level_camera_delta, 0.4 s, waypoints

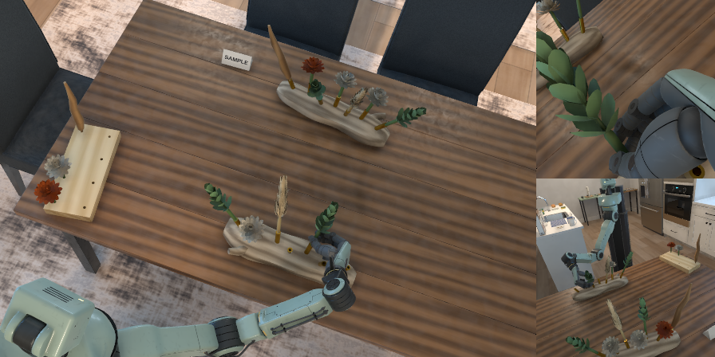R 294 1617 638, -56 52 65, 83 34 45, 5, tips 19 42 149, 31 66 150, 8 67 149, -13 52 68. Camera 1746, 8 89 46, 100 -9 0

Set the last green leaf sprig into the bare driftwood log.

R500501500499499500502t500499500i500501500m500501500r500500500
